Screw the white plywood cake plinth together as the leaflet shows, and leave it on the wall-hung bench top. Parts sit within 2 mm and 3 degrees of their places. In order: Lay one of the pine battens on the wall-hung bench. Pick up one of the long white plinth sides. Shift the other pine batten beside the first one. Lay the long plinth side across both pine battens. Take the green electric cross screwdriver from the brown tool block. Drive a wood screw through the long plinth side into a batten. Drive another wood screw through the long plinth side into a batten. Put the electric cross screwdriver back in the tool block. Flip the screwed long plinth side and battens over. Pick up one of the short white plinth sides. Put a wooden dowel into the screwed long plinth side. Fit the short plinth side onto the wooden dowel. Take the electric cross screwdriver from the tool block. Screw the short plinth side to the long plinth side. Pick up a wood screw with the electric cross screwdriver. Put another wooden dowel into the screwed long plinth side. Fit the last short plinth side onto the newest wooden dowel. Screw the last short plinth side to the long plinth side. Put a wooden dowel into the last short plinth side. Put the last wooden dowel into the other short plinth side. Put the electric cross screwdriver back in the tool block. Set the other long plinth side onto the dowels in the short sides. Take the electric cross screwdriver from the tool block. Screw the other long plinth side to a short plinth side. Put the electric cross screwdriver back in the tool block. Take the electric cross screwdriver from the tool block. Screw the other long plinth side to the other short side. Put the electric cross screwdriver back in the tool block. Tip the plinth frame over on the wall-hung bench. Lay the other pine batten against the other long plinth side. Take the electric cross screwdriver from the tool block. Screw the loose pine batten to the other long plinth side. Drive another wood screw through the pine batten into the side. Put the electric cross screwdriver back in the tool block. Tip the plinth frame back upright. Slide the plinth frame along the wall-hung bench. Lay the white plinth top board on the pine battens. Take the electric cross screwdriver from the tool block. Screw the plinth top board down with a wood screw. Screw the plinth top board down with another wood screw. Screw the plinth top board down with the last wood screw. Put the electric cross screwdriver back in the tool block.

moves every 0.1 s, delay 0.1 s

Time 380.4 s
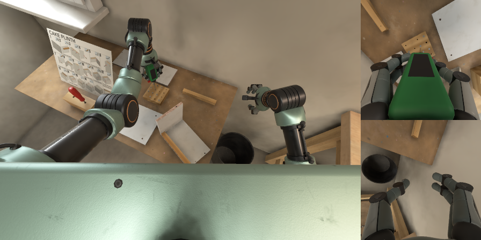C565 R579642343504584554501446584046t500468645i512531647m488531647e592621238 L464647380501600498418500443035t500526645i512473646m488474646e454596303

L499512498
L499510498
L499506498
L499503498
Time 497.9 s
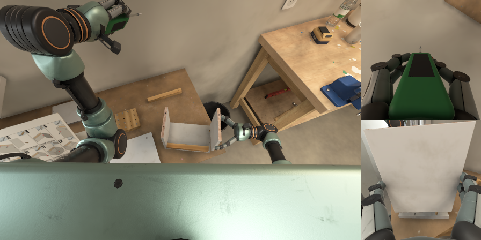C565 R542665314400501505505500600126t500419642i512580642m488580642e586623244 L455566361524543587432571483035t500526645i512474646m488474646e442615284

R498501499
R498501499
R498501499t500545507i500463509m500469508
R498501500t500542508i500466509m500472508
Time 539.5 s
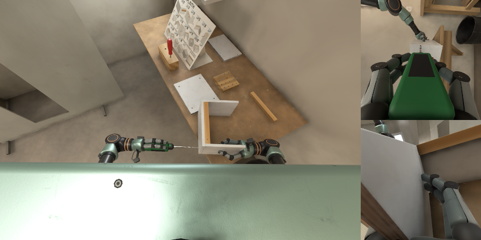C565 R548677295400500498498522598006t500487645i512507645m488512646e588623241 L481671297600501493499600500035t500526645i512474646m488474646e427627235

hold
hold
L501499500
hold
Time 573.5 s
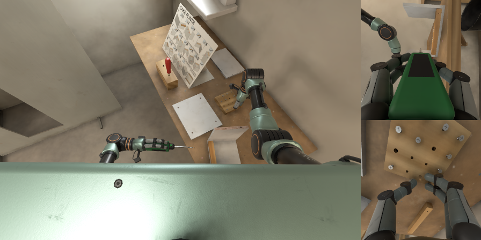C565 R581685361507600500560496580015t500484645i512515647m488515646e570615283 L482671297600501492499600500035t500526644i512473646m488474646e428627235

hold
R500499499
hold
hold
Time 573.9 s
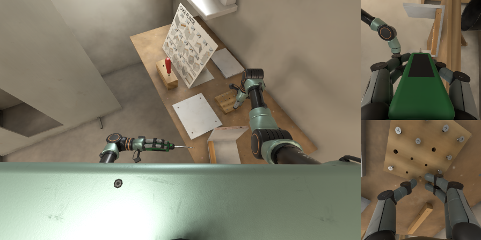C565 R581685361507600500560496580015t500484645i512515647m488515646e570614283 L482671297600501492499600500035t500526644i512473646m488474646e428627235

hold
hold
hold
hold
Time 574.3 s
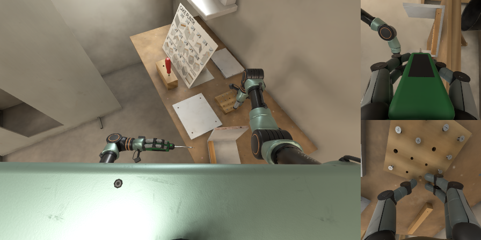C565 R581685361507600500560496580015t500484645i512515647m488515646e570615283 L482671297600501492499600500035t500526644i512473646m488474646e428627235

hold
hold
hold
hold
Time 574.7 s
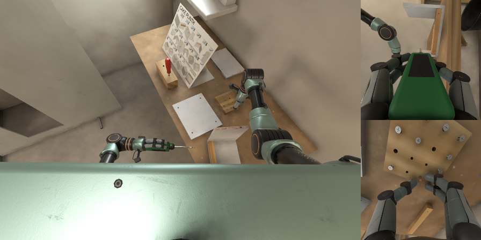C565 R581685361507600500560496580015t500484645i512515647m488515646e570615283 L482671297600501492499600500035t500526644i512473646m488474646e428627235

hold
hold
hold
Rt500504500i500495500m500496500
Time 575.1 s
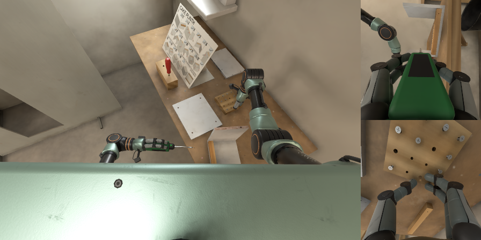C565 R581685361507600500560496580015t500484645i512515647m488515646e570615283 L482671297600501492499600500035t500526644i512473646m488474646e428627235

hold
Ri500495500m500495500
Rt500504500i500495500m500495500
Rt500504500i500495500m500495500
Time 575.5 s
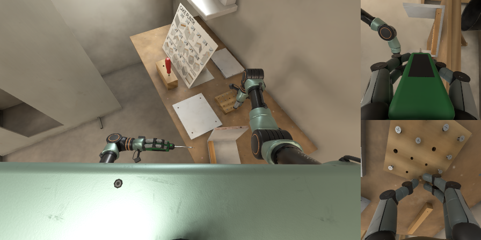C565 R581685361507600500560496580007t500487645i512511647m488512646e570615283 L482671297600501492499600500035t500526644i512473646m488474646e428627235

Rt500504500i500495500m500495500
Rt500504500i500495500m500495500
Rt500501500i500498499m500499500
Rt500503498i500496498m500498499
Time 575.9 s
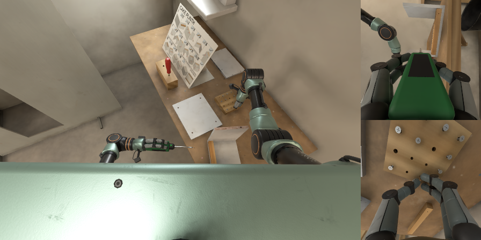C565 R581685361507600500560496580000t500491645i512507647m488506647e570615283 L482671297600501492499600500035t500526644i512473646m488474646e428627235

hold
Rt500505498i500495498m500497499
hold
Ri500495498
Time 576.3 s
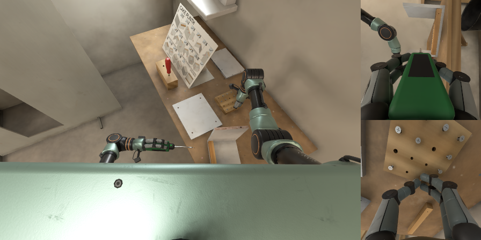C565 R581685361507600500560496580000t500492645i512507647m488504646e570614283 L482671297600501492499600500035t500526644i512473646m488474646e428627235

Ri500494498
hold
hold
hold
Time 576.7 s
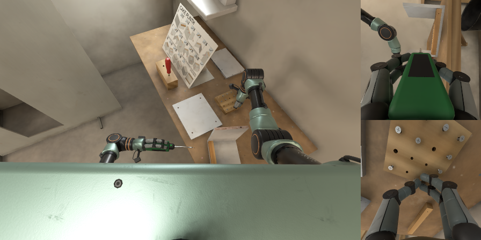C565 R581685361507600500560496580000t500492645i512507647m488503646e570615283 L482671297600501492499600500035t500526644i512473646m488474646e428627235

hold
hold
hold
hold
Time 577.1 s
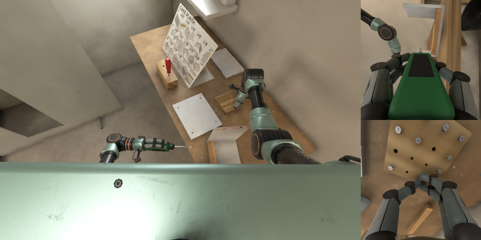C565 R581685361507600500560496580000t500492645i512507647m488503646e570615283 L482671297600501492499600500035t500526644i512473646m488474646e428627235

hold
hold
hold
hold
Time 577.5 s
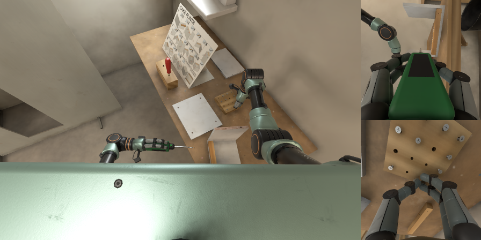C565 R581685361507600500560496580000t500492645i512507647m488503646e570615283 L482671297600501492499600500035t500526644i512473646m488474646e428627235

hold
hold
hold
hold
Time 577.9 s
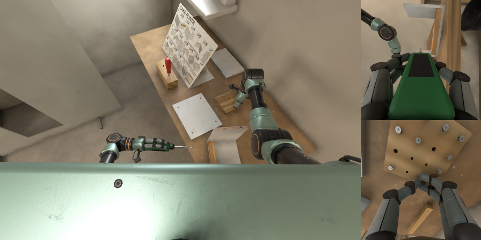C565 R581685361507600500560496580000t500492645i512507647m488503646e570615283 L482671297600501492499600500035t500526644i512473646m488474646e428627235

hold
R500496499
R500494499
R500491499
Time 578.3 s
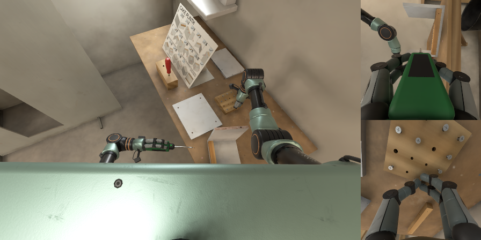C565 R581684361507600500560496580000t500492645i512507647m488503646e570615283 L482671297600501492499600500035t500526644i512473646m488474646e428627235

R500489499
R500486499
R500484499
R500485499
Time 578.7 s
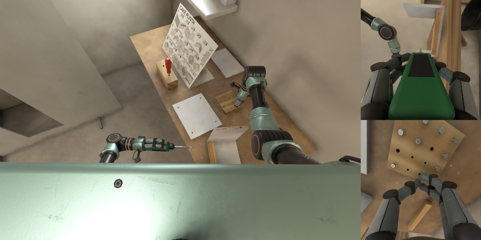C565 R581680361507600500560496580000t500492645i512507647m488503646e571615282 L482671297600501492499600500035t500526644i512473646m488474646e428627235

R500488498
R500492499
R500494499
hold
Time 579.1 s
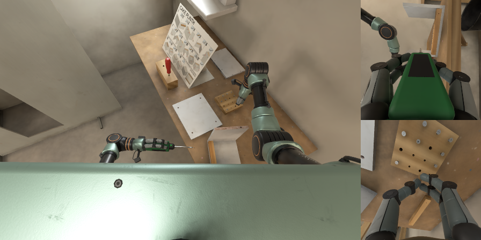C565 R581676361507600500560496580000t500492645i512507647m488503646e571615282 L482671297600501492499600500035t500526644i512473646m488474646e428627235

hold
hold
R504495496500497500500
R509490493500494500500
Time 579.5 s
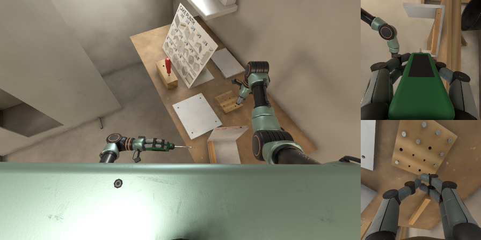C565 R581675361507600500560496580000t500492645i512507647m488503646e571615282 L482671297600501492499600500035t500526644i512473646m488474646e428627235

R515485489501490500500
R520482486502487500500
R524479484502484500500
R526476482502482500500
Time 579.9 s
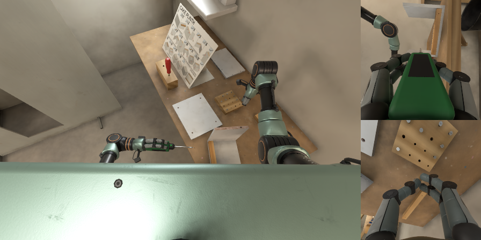C565 R587669357507600502548495587000t500492645i512507647m488503646e577617277 L482671297600501492499600500035t500526644i512473646m488474646e428627235

R527475481502481500500
R528475481502481500500
R528475482502482500500
R528475482501482499500
